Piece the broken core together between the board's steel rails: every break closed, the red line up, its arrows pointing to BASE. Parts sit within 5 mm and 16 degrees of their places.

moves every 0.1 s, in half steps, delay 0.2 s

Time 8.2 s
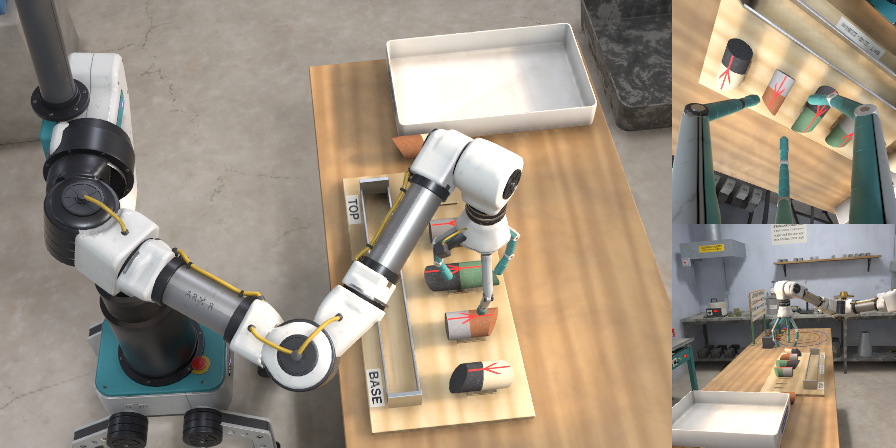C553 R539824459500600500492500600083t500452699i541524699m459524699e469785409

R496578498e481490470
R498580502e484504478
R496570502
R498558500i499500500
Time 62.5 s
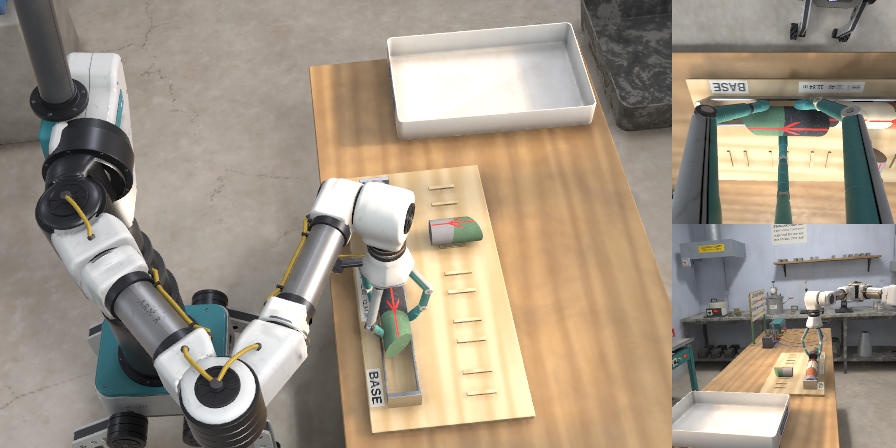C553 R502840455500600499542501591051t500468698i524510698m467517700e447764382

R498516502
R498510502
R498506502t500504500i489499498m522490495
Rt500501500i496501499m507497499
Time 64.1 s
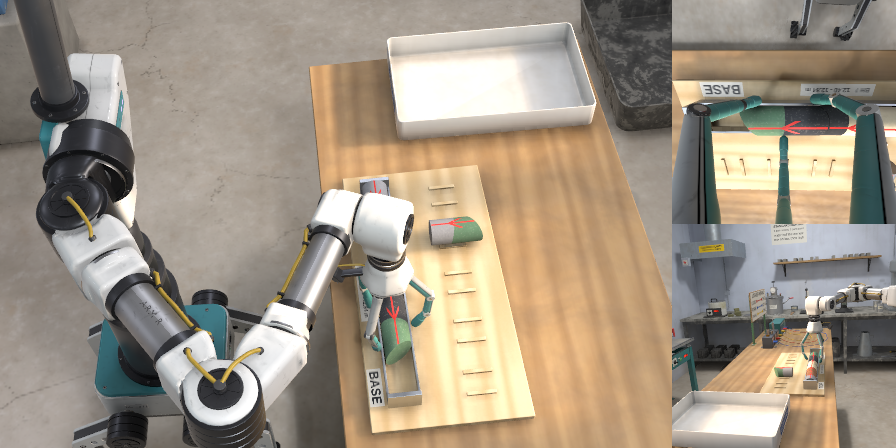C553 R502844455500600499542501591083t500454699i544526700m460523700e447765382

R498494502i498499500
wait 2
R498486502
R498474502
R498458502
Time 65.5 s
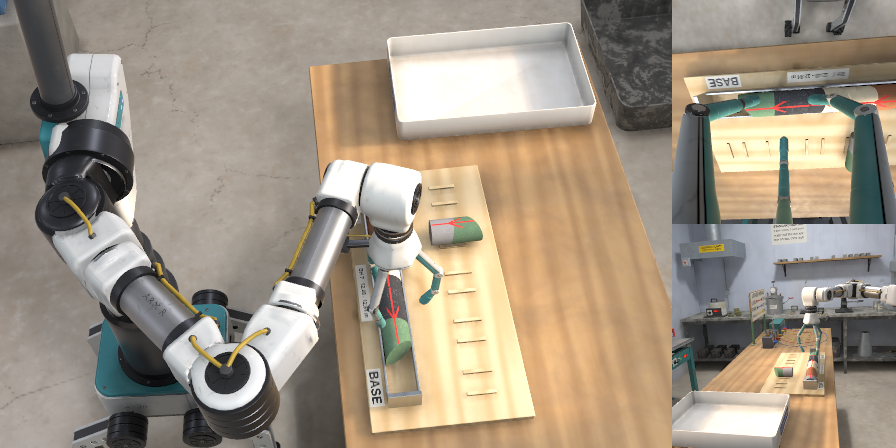C553 R507832462500600499552501585083t500452699i542524699m458524700e456760390

R576502615502530498500
R576500615502530498500
R574498614502530498500
R568498604500530498500e555498604
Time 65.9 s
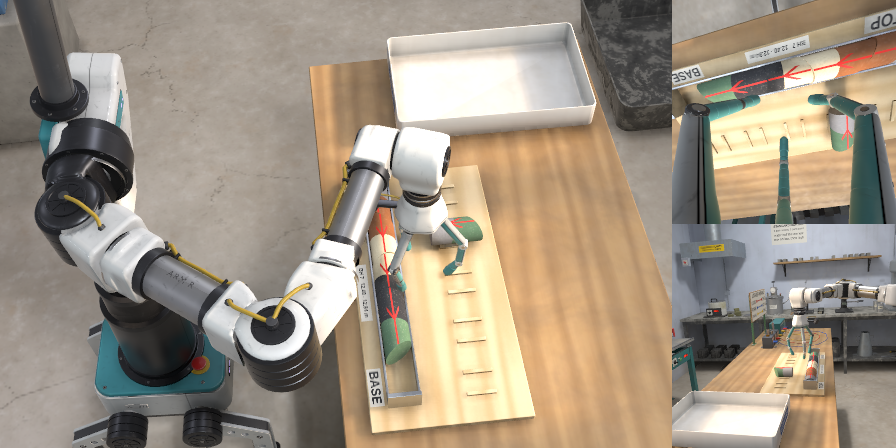C553 R518832478499600499564501577083t500452699i542524699m458524700e467759403

R557500590500528498500
R545498569500524498500
R533498552500520498500
R519498530
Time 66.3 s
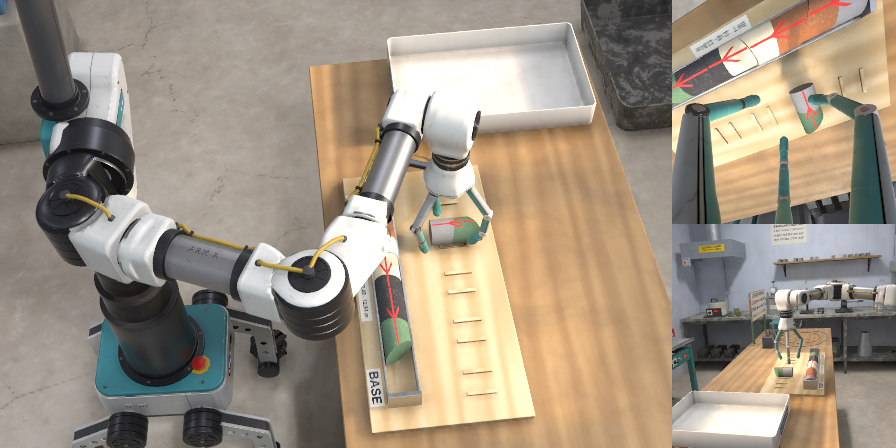C553 R531832497499600499577501563083t500452699i542524699m458524700e478759424

hold
hold
hold
R498498502500500498500
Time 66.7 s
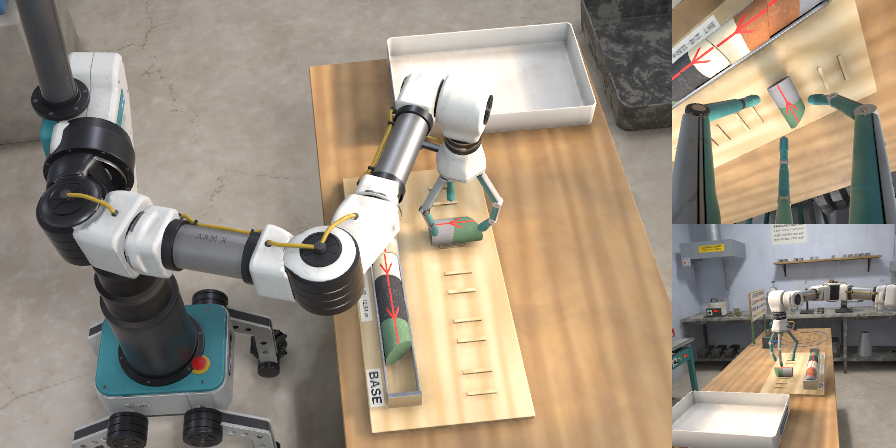C553 R534832502499600499582501558083t500452699i542524699m458524700e480759428

hold
hold
R498512500
R498528500502502500500
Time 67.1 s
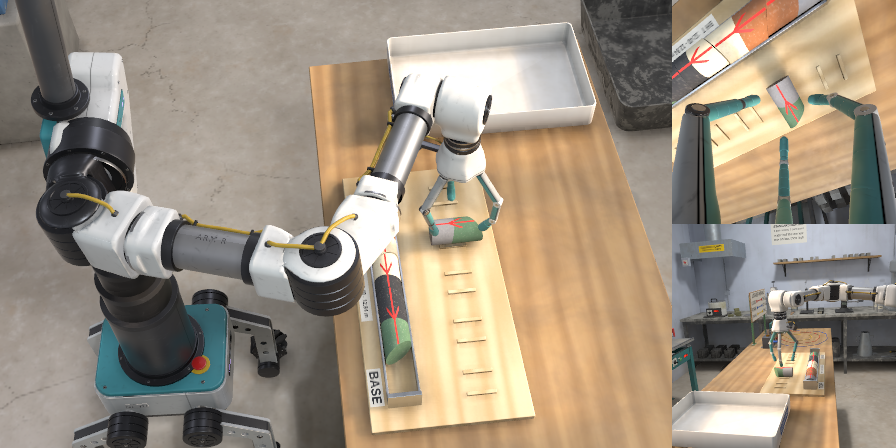C553 R534832502500600500582500558083t500452699i542524699m458524700e479759428

R498544500
R498550502
R498546504
R498540504
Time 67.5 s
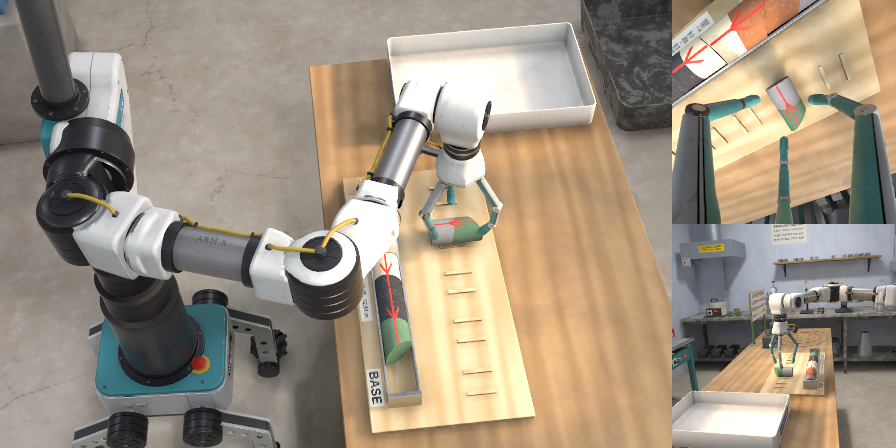C553 R534837502500600500582500557083t500452699i542524699m458524700e479762427

R497528508t500505500i494496500m506496500
R497518510t500501500i499499500m501499500
hold
R497502506m498501500
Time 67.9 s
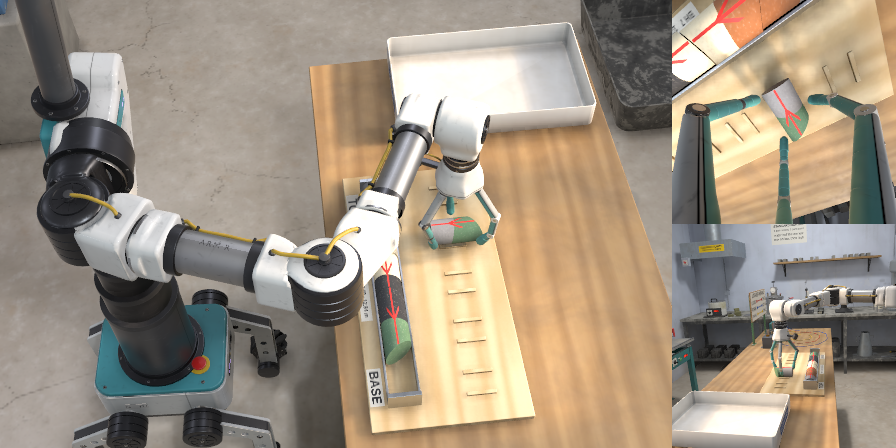C553 R534844502500600501582500557076t500455699i538522699m461522700e480766428

hold
hold
Rt500505500i496498500m505498500
hold
Rt500505500i496498500
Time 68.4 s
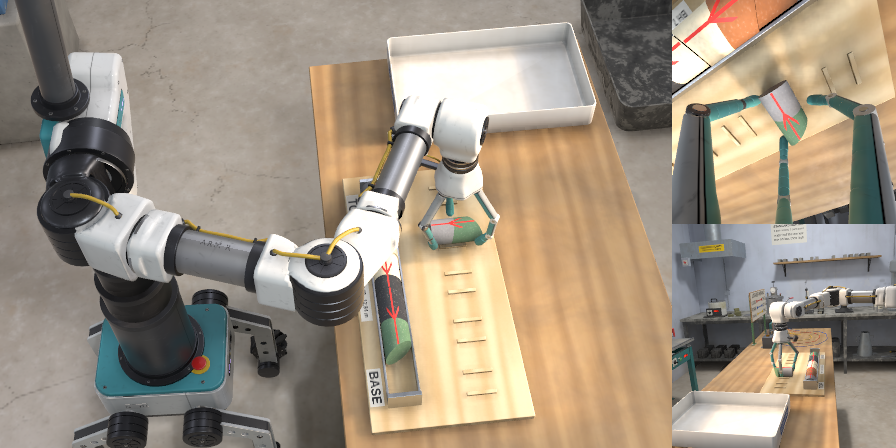C553 R534845503500600501582500557079t500454699i540523699m460523700e480766428

Rt500505500i496498500m499501500
Rt500505500i496498500
Rt500501500i496498500
Rt500499500i496498500
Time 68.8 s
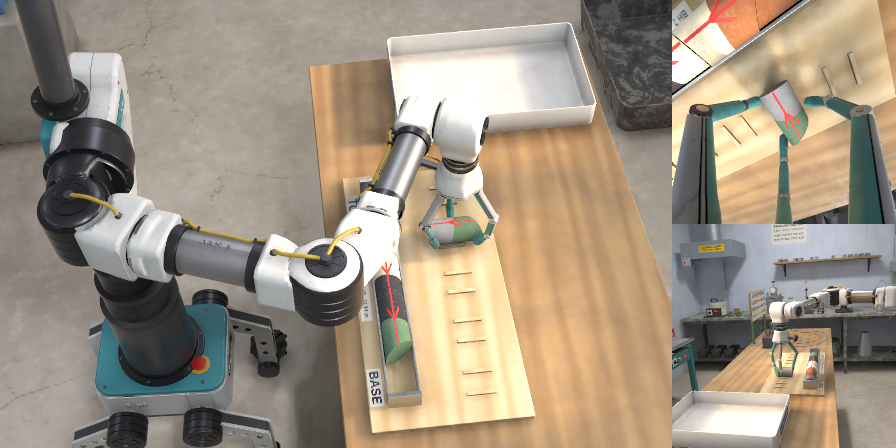C553 R534845503500600501582500557070t500459700i535520699m462521700e480766428

Ri496498500
Ri496498500
Ri496497500
Rt500506499i494496499m508496499
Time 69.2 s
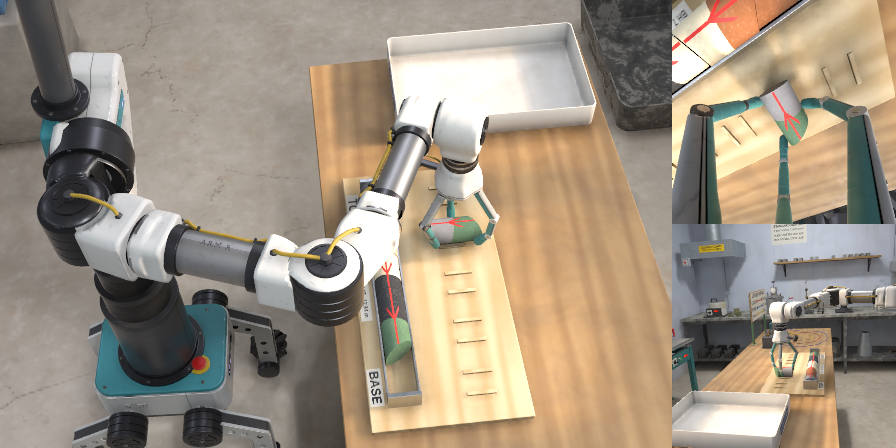C553 R534845503500600501582499557068t500458700i530518700m461522700e480766428

Rt500513497i486492496m516491497
Rt500518496i480488494m522488495
Rt500516497i478487494m517493497
R498494502t500516498i474484492m514499498e500492500
R498488504i478484494m513502499
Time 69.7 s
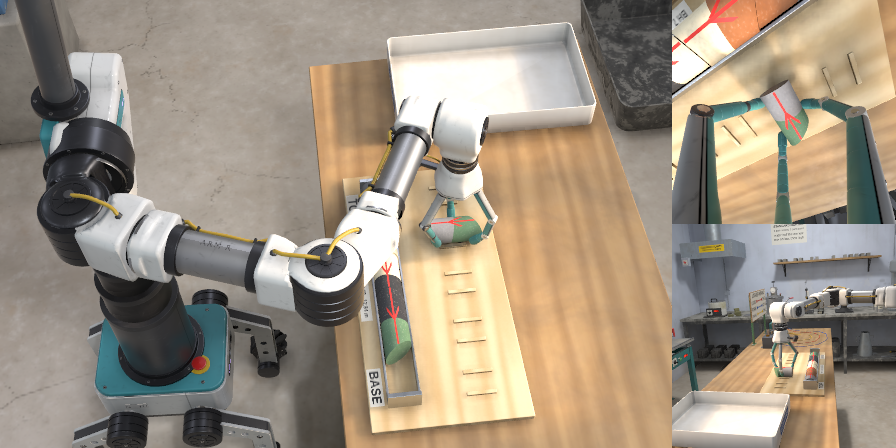C553 R534845503500600501582500557056t500464698i530518699m470512698e480766428

R500474504500496500500i479483494m514503499
R498460504500488500500t500512498i479481493m515502498
R496444496500476498500
R492436485500466498500i477481492m513502497
